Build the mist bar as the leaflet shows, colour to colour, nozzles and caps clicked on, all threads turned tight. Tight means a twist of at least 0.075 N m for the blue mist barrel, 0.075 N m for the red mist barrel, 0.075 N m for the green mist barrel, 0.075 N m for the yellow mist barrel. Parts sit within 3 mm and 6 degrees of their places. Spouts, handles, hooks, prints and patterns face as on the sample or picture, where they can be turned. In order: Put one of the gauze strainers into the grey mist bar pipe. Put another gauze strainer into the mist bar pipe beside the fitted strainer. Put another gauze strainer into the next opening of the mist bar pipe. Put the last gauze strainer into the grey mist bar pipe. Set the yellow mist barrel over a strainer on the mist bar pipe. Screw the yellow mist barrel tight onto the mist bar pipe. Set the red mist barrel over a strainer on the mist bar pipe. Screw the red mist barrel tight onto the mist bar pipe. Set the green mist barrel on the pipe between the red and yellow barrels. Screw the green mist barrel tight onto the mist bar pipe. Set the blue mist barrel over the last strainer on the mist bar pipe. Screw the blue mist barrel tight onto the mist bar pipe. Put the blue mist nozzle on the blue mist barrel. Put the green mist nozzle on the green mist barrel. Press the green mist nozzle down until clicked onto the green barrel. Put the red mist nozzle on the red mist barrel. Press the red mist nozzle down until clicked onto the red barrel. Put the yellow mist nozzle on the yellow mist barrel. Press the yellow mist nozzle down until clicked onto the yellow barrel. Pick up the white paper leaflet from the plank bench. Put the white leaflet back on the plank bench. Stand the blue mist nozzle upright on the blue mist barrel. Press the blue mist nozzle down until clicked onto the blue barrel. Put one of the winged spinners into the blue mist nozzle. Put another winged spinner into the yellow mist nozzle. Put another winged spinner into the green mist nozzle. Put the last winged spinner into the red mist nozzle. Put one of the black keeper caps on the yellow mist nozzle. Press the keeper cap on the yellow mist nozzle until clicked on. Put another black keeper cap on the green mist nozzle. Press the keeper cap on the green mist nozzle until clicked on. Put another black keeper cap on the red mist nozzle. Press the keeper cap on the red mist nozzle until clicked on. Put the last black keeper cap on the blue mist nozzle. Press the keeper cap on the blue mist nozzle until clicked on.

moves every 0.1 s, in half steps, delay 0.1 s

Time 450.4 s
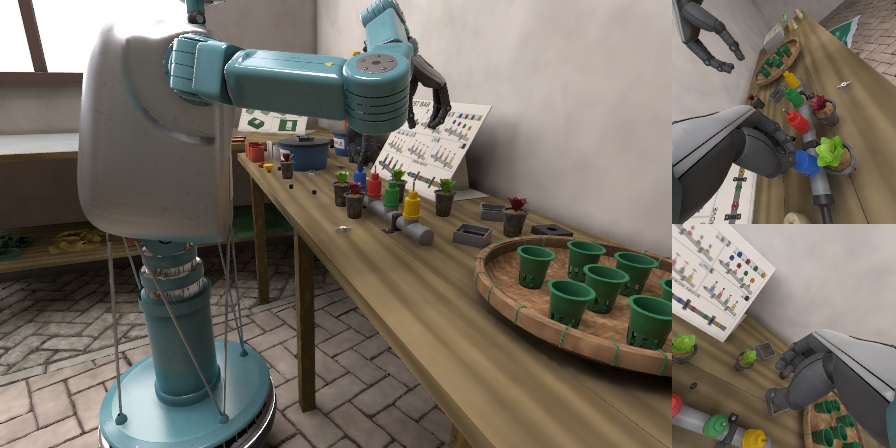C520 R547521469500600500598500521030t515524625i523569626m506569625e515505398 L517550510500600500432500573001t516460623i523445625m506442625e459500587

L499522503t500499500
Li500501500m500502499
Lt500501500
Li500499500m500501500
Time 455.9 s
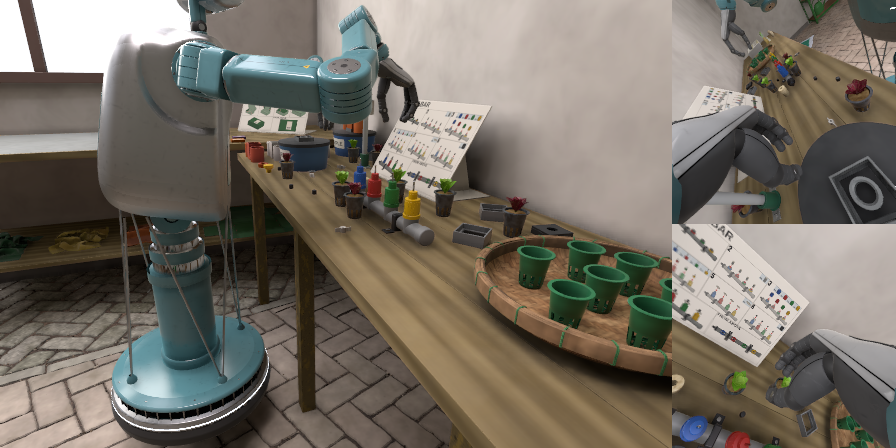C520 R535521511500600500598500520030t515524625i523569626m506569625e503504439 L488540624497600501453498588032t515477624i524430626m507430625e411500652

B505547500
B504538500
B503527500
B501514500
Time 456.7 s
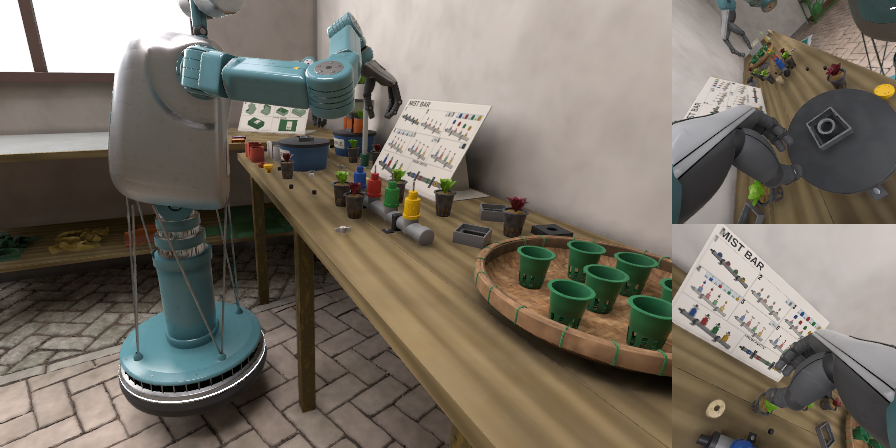C520 R530521528500600500598500520030t515524625i523569626m506569625e498504457 L483539642497600501453498588032t515477624i524430626m507430625e406500670

hold
hold
L494506528499504498500
L488512555499506498500
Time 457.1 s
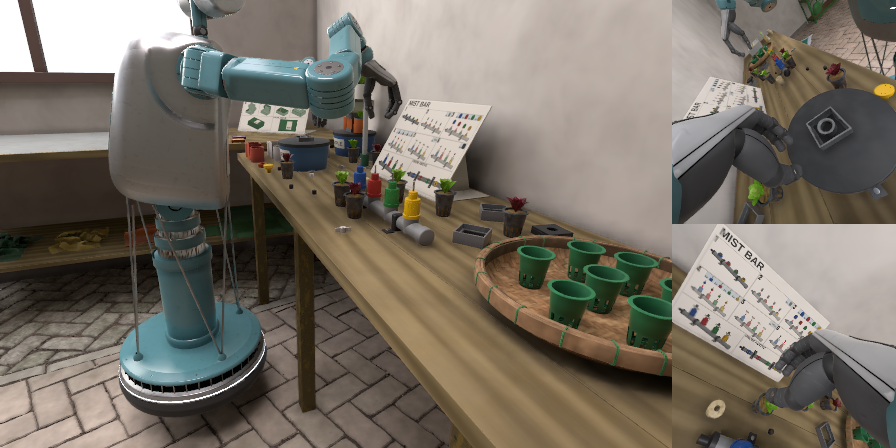C520 R530521528500600500598500520030t515524625i523569626m506569625e498504457 L483540642498600501453498588032t515477624i524430626m507430625e406500670

L485514569499506498500
L484514572499508498500
L484514572499508498500
L486516568501508497500
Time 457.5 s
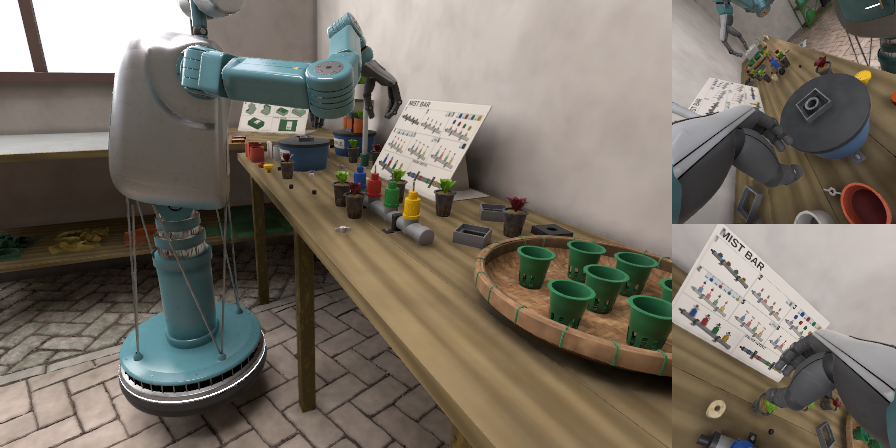C520 R530521528500600500598500520030t515524625i523569626m506569625e498504457 L479543659499600500458500591032t515477624i524430626m507430625e404502670

L492520543
L497524514
L500516500
L500506500
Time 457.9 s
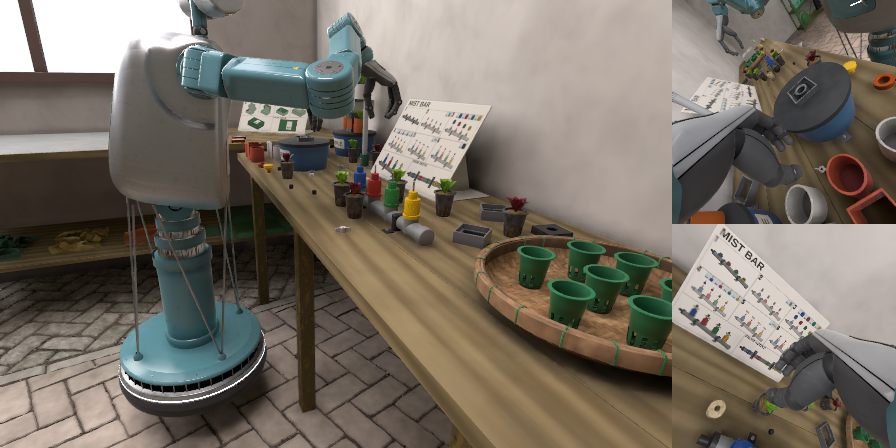C520 R530521528500600500598500520030t515524625i523569626m506569625e498504457 L478547665500600500460500592032t515477624i524430626m507430625e404503670

hold
hold
L503518501498500504500t500499500i500502500m500501500
L505538504497500507500t500497500i500503500e517506494
L508556505497500507500t500499500i500501500
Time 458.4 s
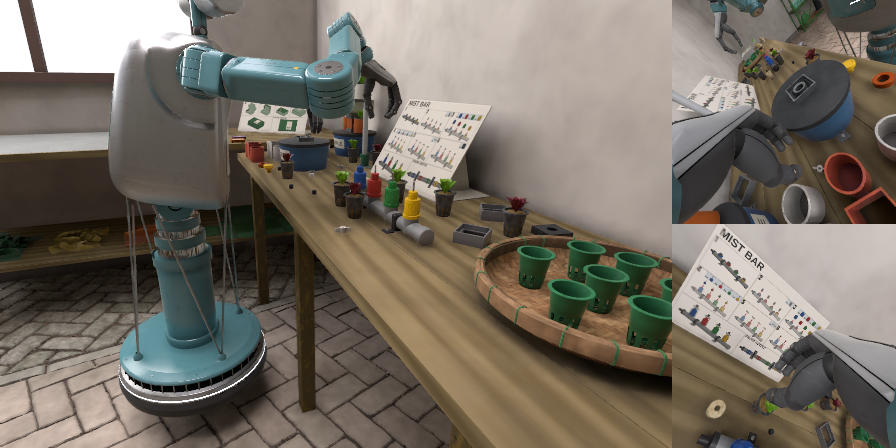C520 R530521528500600500598500520030t515524625i523569626m506569625e498504457 L478551665498600499460500592029t515475624i524431626m507431625e406504669

L507562503496498505500
L501564502498498504500
L499560498501500502500
L498552497
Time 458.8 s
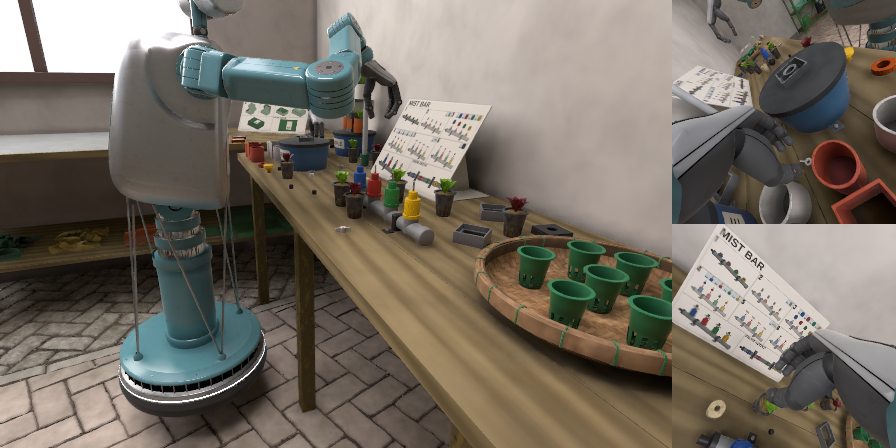C520 R530521528500600500598500520030t515524625i523569626m506569625e498504457 L479565665495600498460500592029t515475624i524431626m507431625e409509668

L497546495
L497540495
L497532495
L498524497
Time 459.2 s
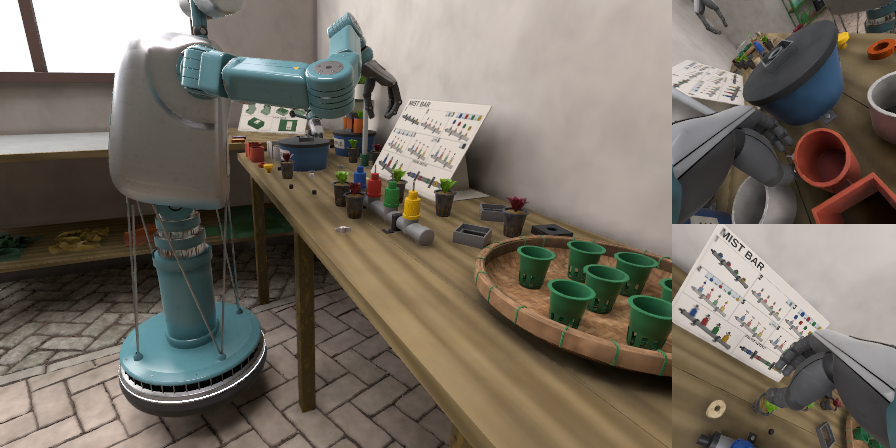C520 R530521528500600500598500520030t515524625i523569626m506569625e498504457 L478573665495600498460500592029t515475624i524431626m507431625e409513667

L496516498
L499508498
L500502500
hold
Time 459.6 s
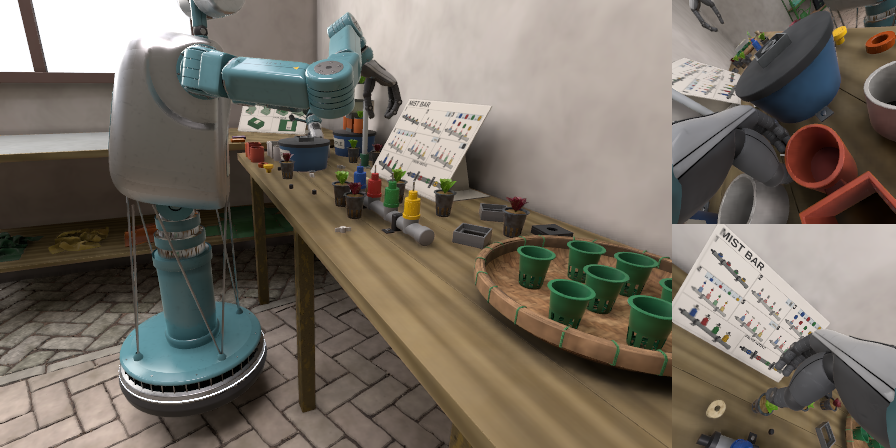C520 R530521528500600500598500520030t515524625i523569626m506569625e498504457 L478576664495600498460500592029t515475624i524431626m507431625e409514667

hold
R490514537500488500500t500503499i500498499m500498499 Lt500496500i500506500m500504500
R481528574500476500500t500507499i500496499m500497499 L500502500
R475536592500472500500t500502500i500499500m500499500 Lt500496500i500506499m500505500
R475538594500472500500t500505499i500498500m500498500 Lt500496500i500506499m500504500
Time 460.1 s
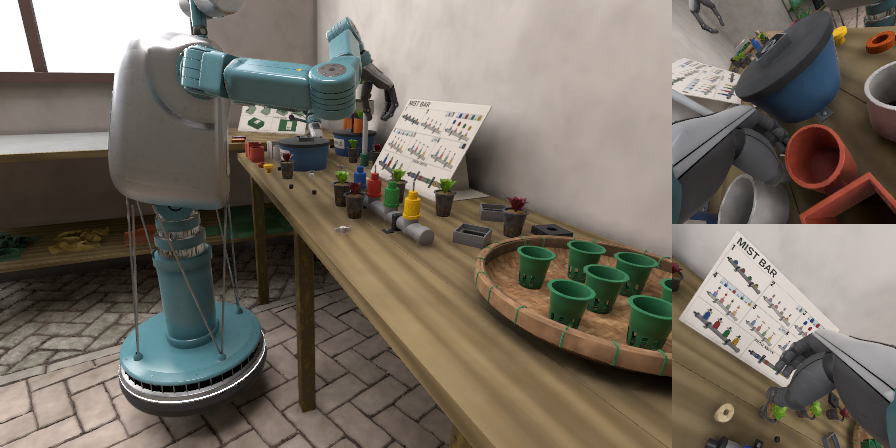C520 R528525538500600500595500531023t515528624i523566625m506567625e500507465 L478576664495600498460500592022t515472624i524436626m507434625e409514667

R473540595500472500500t500498501i501501501m500500501 Lt500496500i500505500m500504500
R472538598500470500500 Lt500496500i500504500m500504500
R474538597502470499500 Lt500496500i500504500m500504500
R474538597502472499500t500499500 Lt500496500i500505500m500504500
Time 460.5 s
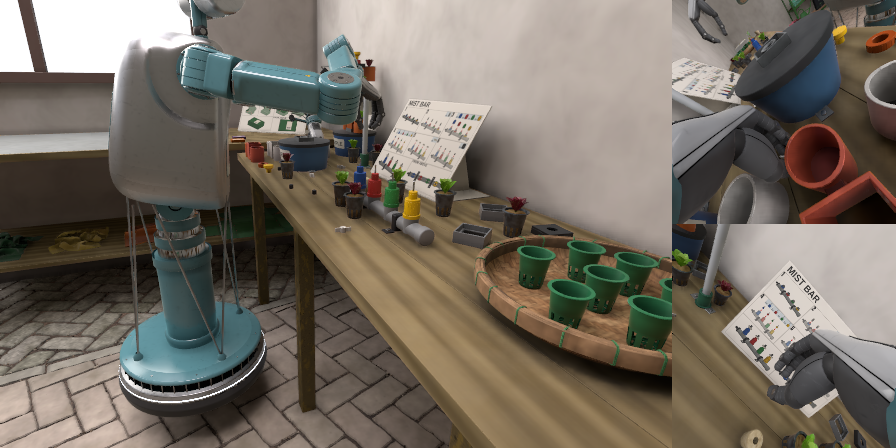C520 R522534559500600499586501551025t515527625i524567626m506567626e502511480 L478576664495600498460500592012t516467624i524442625m507439625e409514667

R475538594502472499500 Lt500496500m500504500
R473536595500472500500e493522571 Lt499500500i499505500m500502500
R473536595500472500500 Lt500498499i499501499
R474538597502472499500 L500500500t500493498i499502499m499502499
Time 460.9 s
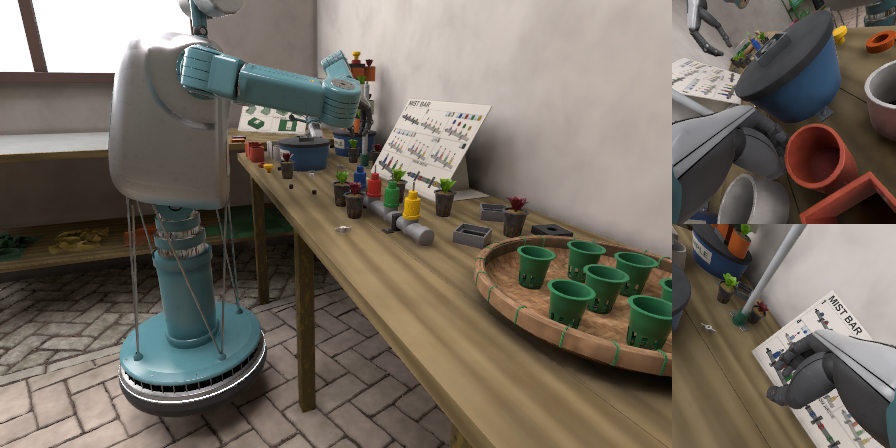C520 R516542580500600499573501568026t515527625i524567626m506567626e501514495 L478576664495600498460500592007t515466625i524447626m507442625e409514667

R476538596503472501500 L501494502t501491498
R475538594503472501500 L501484502t500493498m500503499
R475536594502472499500 L505464504t500496499
R473536595502472499500 L506446506e503472505
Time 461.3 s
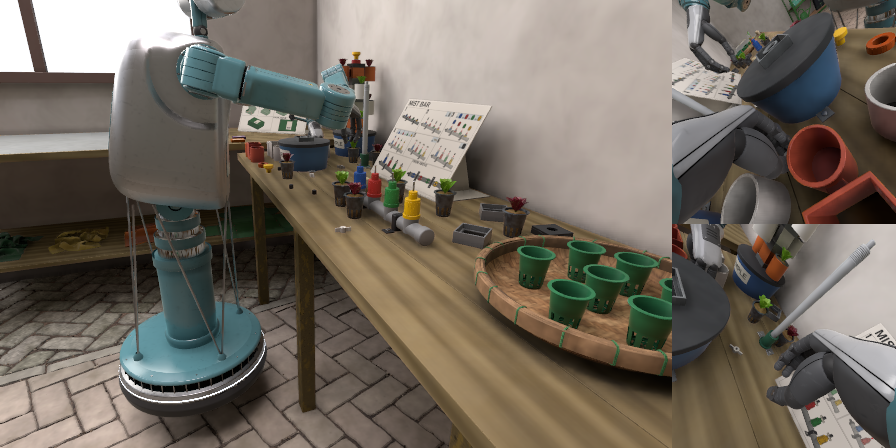C520 R511550601500600500557500582026t515527625i524567626m506567626e497516511 L478573664495600498460500592004t516463624i524446625m506441625e409513667

R473538595502470499500 L507428507e502464506
R476538589500472500500e465482575 L504418507e502464506
R488532555500484500500e478478547 L502432503
R498524520e492490514 L501448502
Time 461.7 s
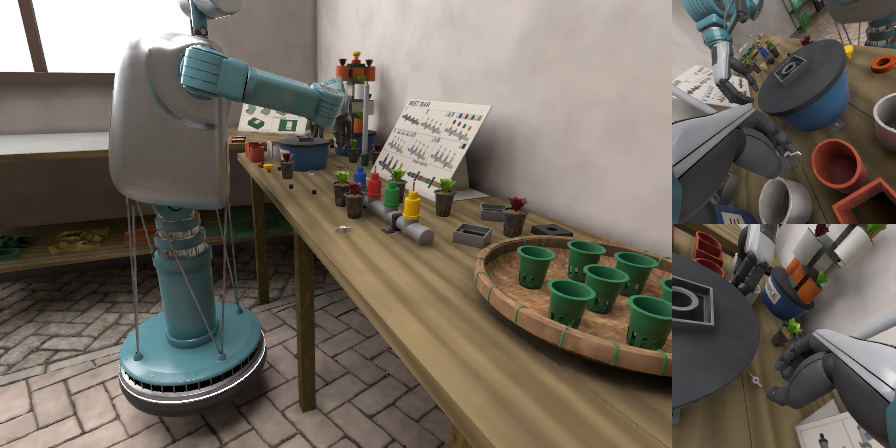C520 R505558619500600499541501591026t515527625i524567626m506567626e491515524 L479560666495600498460500592005t516464624i524447625m507441625e409507668

R503516501e501500497 L502442499500498500500
L502428496500492500500
L505422485500480500500
L511424469502470499500
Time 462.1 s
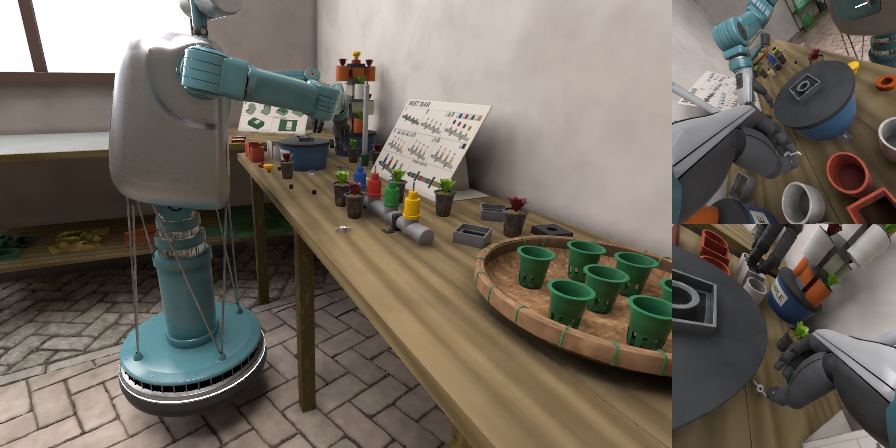C520 R505561621500600500539500592026t515527625i524567626m506567626e490513527 L480544665495600498456500590005t516464624i524447625m507441625e407501669

L518430458501466497500
L523436450501464497500
L524442444502464499500t500495499m499505498
L525444442502464499500t500494498e496472500
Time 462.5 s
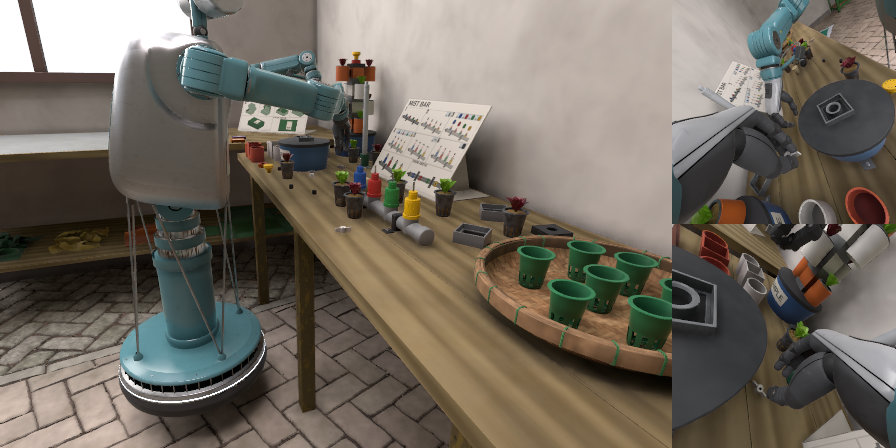C520 R505561621500600500539500592026t515527625i524567626m506567626e490513526 L484529656497600499434499575005t516464624i524447625m507441625e403496671

L526444441499464498500e503470498
L525446439499464498500t500493498i500503499m500505498e507468496
L525446439502464499500e515470493
L525446442502462499500t499493498
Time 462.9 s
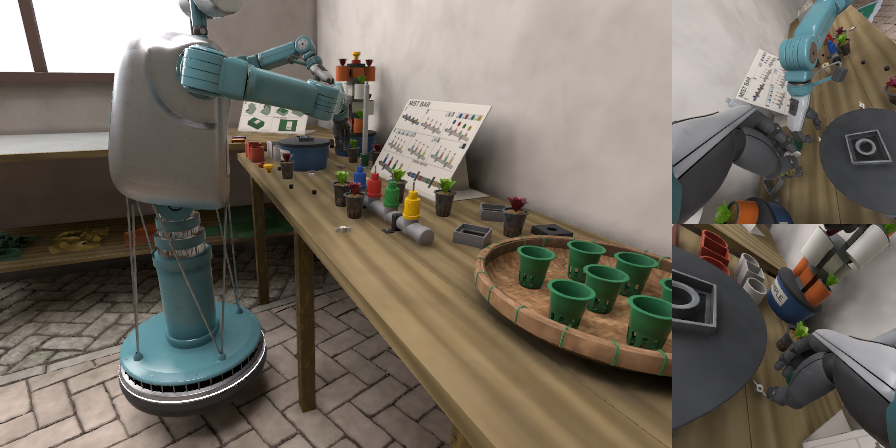C520 R505561621500600500539500592026t515527625i524567626m506567626e490513526 L489517643498600499417499555004t516464624i524447625m506442625e405489670

L522448446501462497500
L520452454501466497500
L512470474499480498500
L504490491t500494499i499500500
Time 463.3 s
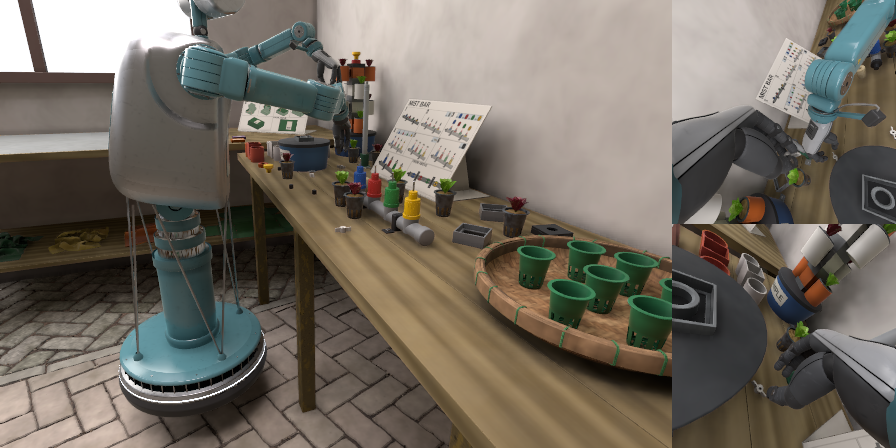C520 R505561621500600500539500592026t515527625i524567626m506567626e490513526 L494507632500600500405500533004t515464624i524448625m506442625e410483667

Lt500495499
L500502500500500500500
hold
Li500501500
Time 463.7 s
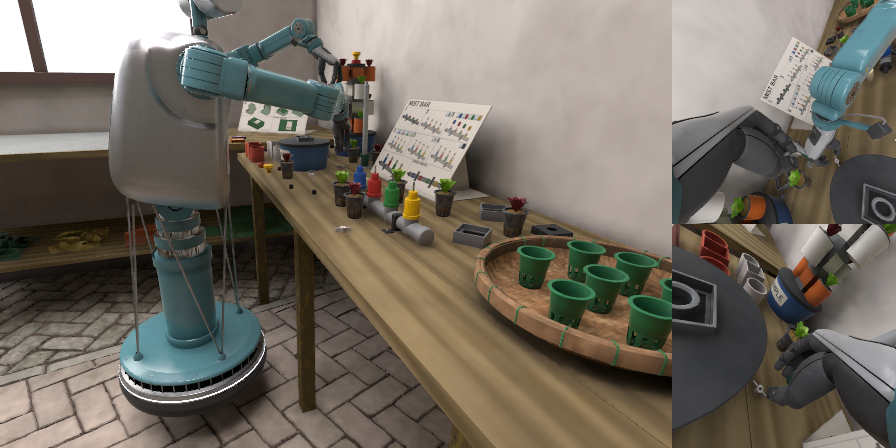C520 R505561621500600500539500592026t515527625i524567626m506567626e490513526 L494506631500600499405500531004t515464625i523447625m506442625e410483667

hold
hold
R499502498
hold
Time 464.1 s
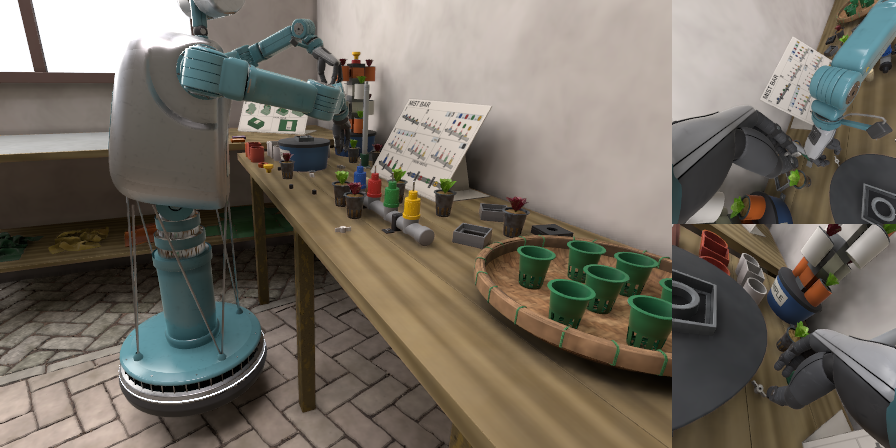C520 R505561621500600500539500592026t515527625i524567626m506567626e490513526 L494506631500600499405500531004t515464625i524447625m506442625e410483667

hold
hold
R501516502502500499500e500500500
R502534503e500500500
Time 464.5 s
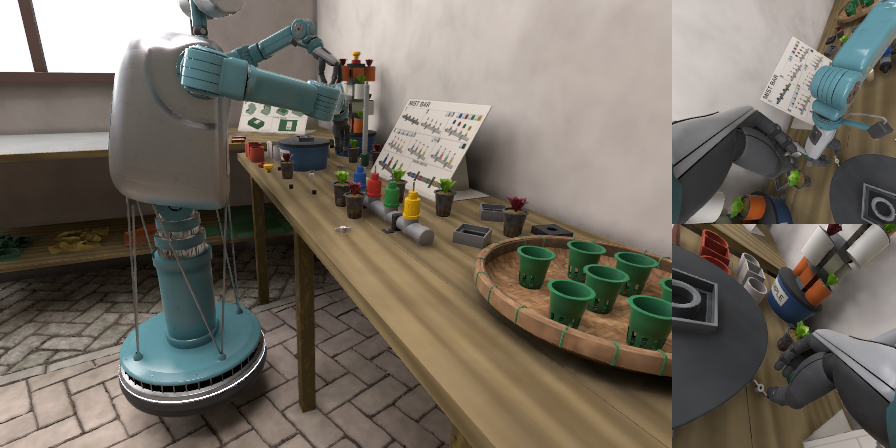C520 R505562621500600500539500592026t515527625i524567626m506567626e490513526 L494506632500600499405500531004t515464625i524447625m506442625e410483667

R503544501e498502501
R500546500e497504502
R500542500 L500498500
R500536500
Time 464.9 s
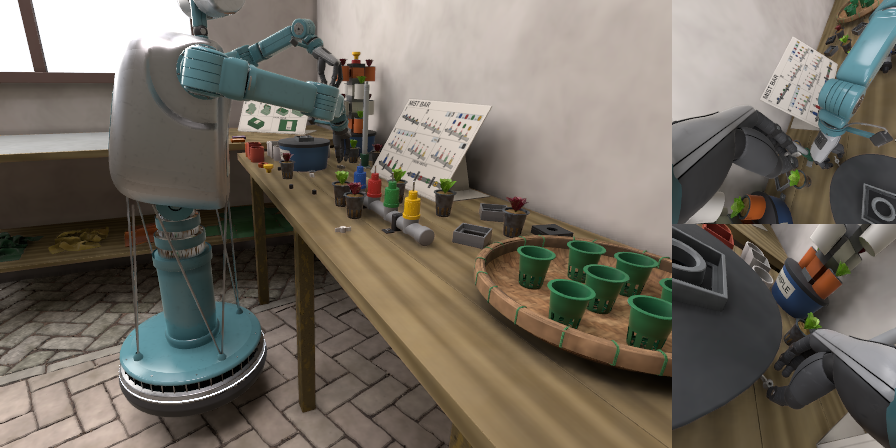C520 R506572621500600500539499592026t515527625i524567626m506567626e489515527 L494506632500600499405500531004t515464625i524447625m506442625e410483667

R500524500
R500514500
hold
hold
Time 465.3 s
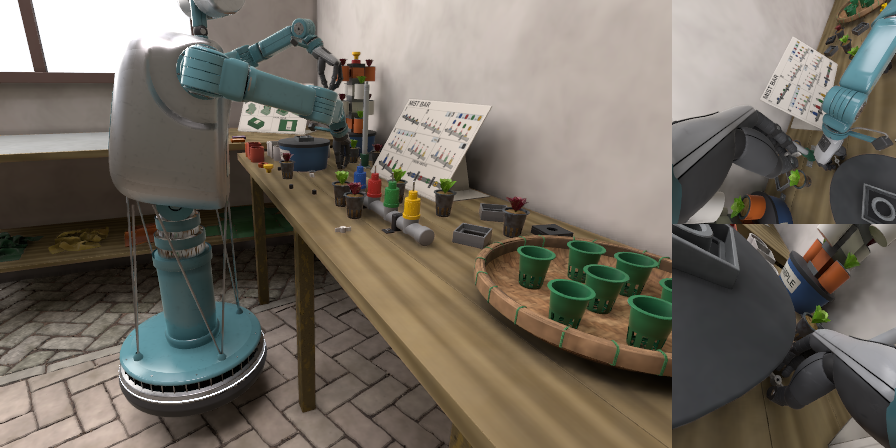C520 R506576621500600500539500592026t515527625i524567626m506567626e488516527 L494506632500600499405500531004t515464625i524447625m506442625e410483667

R498500501
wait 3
R500502500t500506500i500493500m500494500
hold
Rt500505500i499493500m500494500
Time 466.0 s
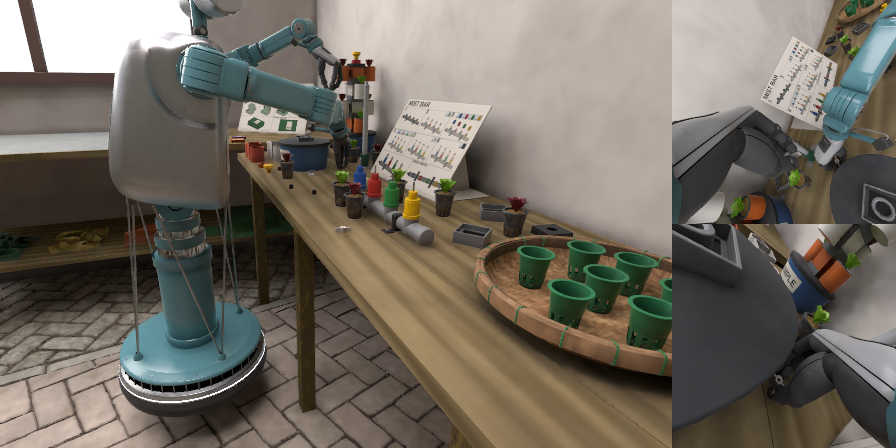C520 R505576621500600500539499592017t515530625i524562626m506563626e488517527 L494506632500600499405500531004t515464625i524447625m506442625e410483667

Rt500505500i499493500m500494500
Rt500505500i500493500m500494500
Rt500506499i500492499m500494499
Rt500502499i500495499m500494499
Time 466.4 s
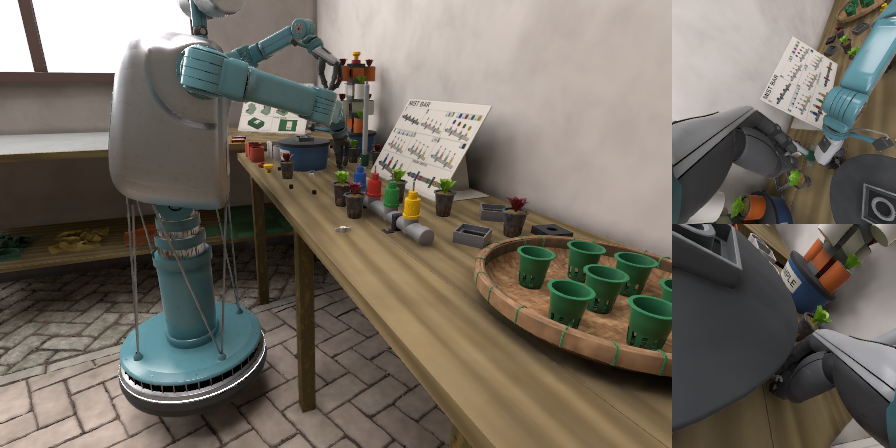C520 R505576621500600500539499592006t515534625i524555626m506556626e488517527 L494506632500600499405500531004t515464625i524447625m506442625e410483667

Rt500504499m500498499
Rt501508498i499496499m500498499
R502498499t501511497i499495498m500497498
R502486499
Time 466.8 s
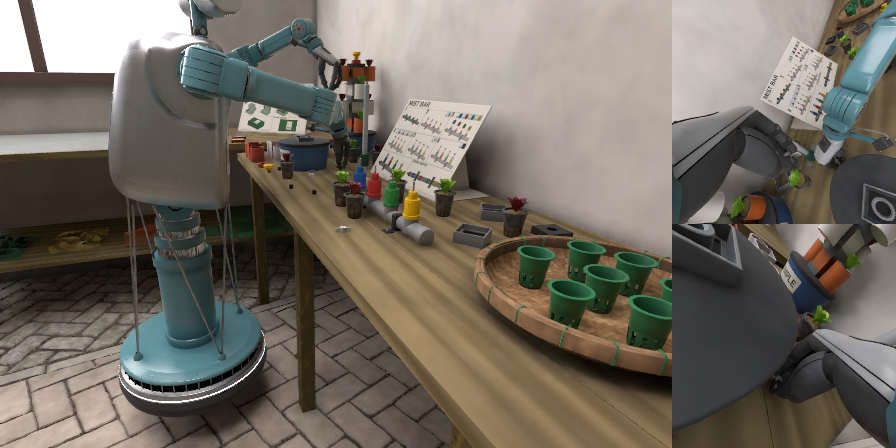C520 R506576621500600500539500592005t515535625i525554626m507555626e488517527 L494506632500600499405500531004t515464625i524447625m506442625e410483667

R501468497500502500500i498494498m500496498
R503448482500508500500
R506434461500516500500
R510434437501522502500
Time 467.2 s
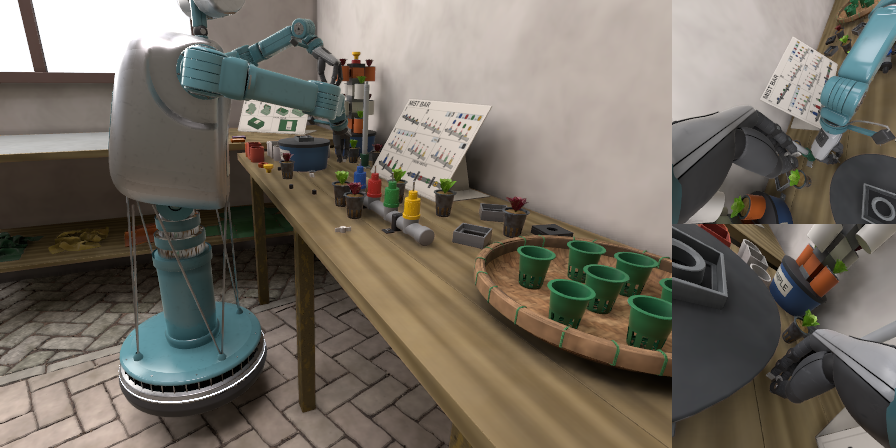C520 R506565617501600500545499589004t515535624i524554626m507555626e493511522 L494506632500600499405500531004t515464625i524447625m506442625e410483667

R512438421501522502500
R514444413498522501500 Lt499495499
R513448409498522501500
R512452407498522501500
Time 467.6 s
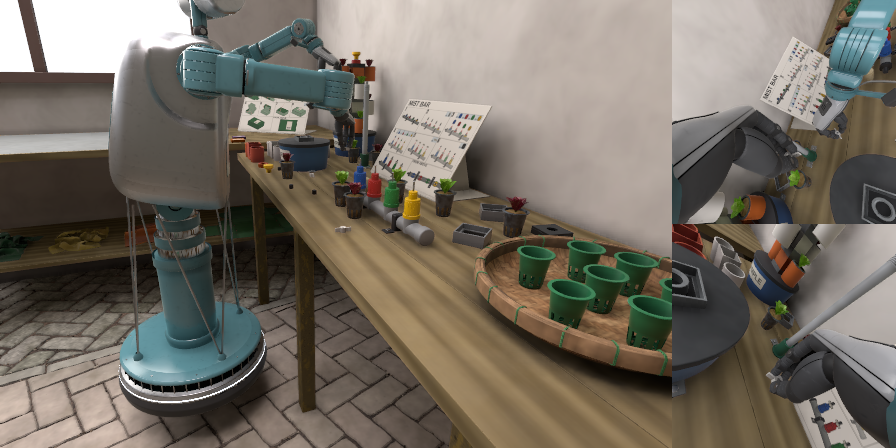C520 R508554602500600501557499582004t515535624i524554626m507555626e499506510 L494506632500600499405500531004t515464625i524447625m506442625e410483667

R514452406498522501500
R515452405498520501500
R514454406498520501500
R514454406498522501500
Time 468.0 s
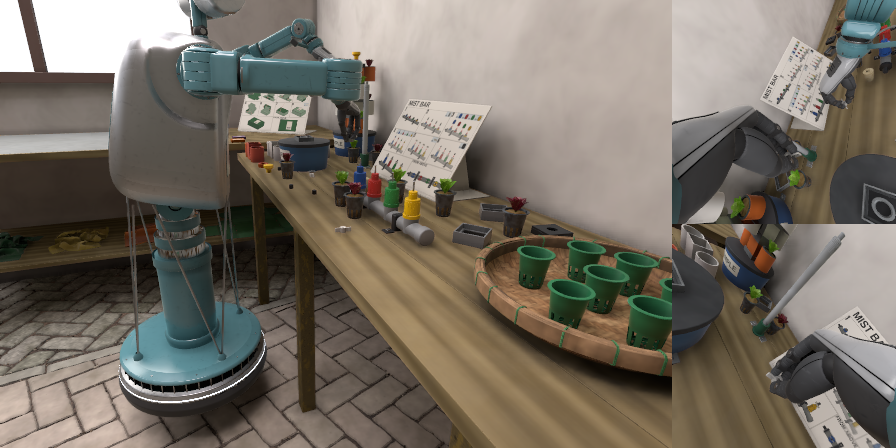C520 R512543579501600501571499571004t515535624i524554626m507555626e504499488 L494506632500600499405500531004t515464625i524447625m506442625e410483667

R514454406498522501500t503509498
R512454411498522501500
R513456423498520501500
R508472452499512503500
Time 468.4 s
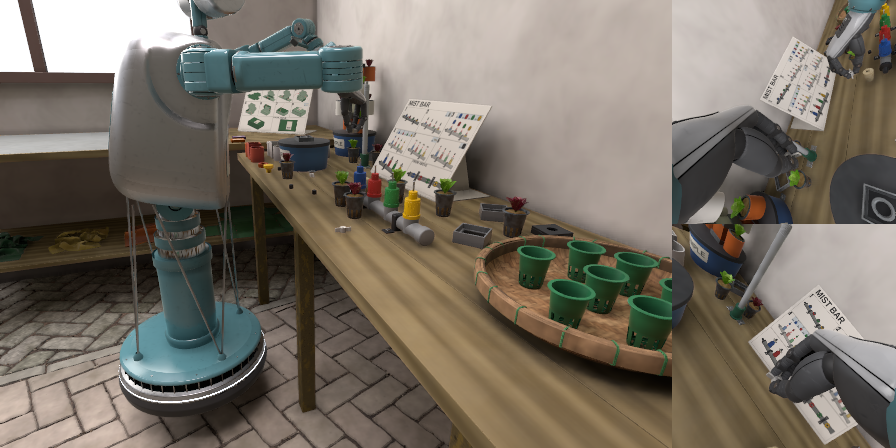C520 R514533560501600501581499558004t516535625i524554626m507555625e502494472 L494506632500600499405500531004t515464625i524447625m506442625e410483667

hold
hold
hold
B500499500
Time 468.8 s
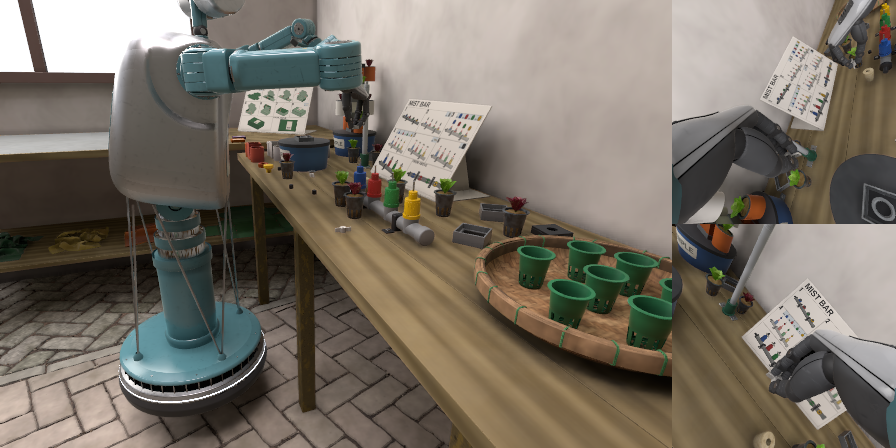C520 R515532558500600501582500557004t516535625i524554626m507555625e502493471 L494506632500600499405500531004t515464625i524447625m506442625e410483667

B499495501
B497489503
B494481506
B492473508
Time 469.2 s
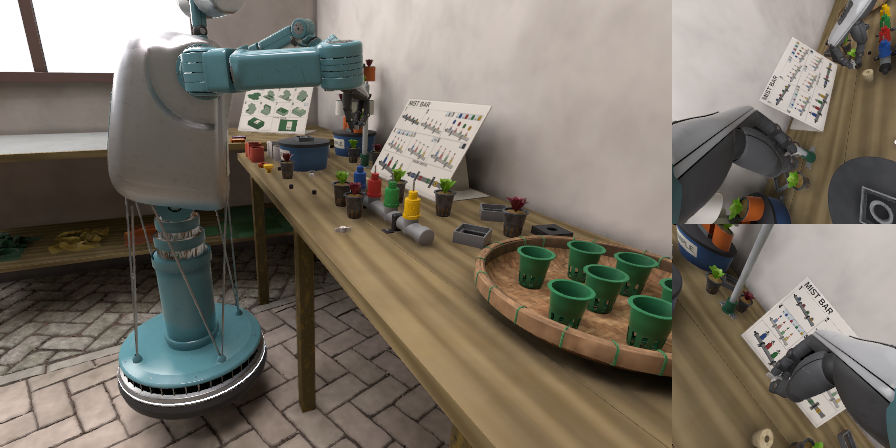C520 R515532555500600500582500558004t516535625i524554626m507555625e503493467 L494506628500600499405500531004t515464625i524447625m506442625e409483663

B491466510
B489459512
B488453514
B486448515
